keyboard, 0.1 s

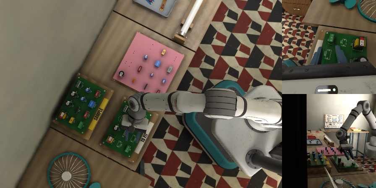R -46 1382 -78, -15 69 -71, -98 -1 20, 37. Camera 1430, 0 100 9, 100 0 0

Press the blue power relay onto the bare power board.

> d9 w23 i3 q9 j1
